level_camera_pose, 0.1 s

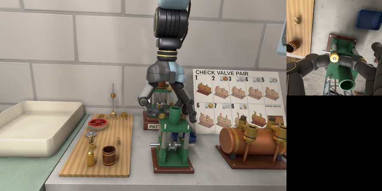R 71 223 522, -1 100 0, 98 0 19, 17, tips 0 -21 157, 30 95 176, 0 19 160, -30 95 176. Base. Camera 376, 1 29 96, 100 -4 0
R518556381499600500598500519017t500500500i500500500m500500500r500500500 B500500500

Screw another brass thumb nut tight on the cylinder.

R512549381501600500598499520028t500494500i500510495m500506500r500510494
